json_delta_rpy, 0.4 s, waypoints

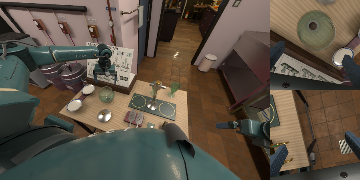R 363 -327 243, 34 1 -94, 1 -100 -1, 110. L 454 367 222, -6 18 -98, -46 87 19, 110. Base. Head 20 49. Camera 103 27 642, 62 23 -75, 35 -94 0

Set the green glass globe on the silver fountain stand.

{"left": {"position": {"x": -10.0, "y": 8.3, "z": -21.2}, "rotation": {"roll": -6.4, "pitch": 0.1, "yaw": -25.1}}}
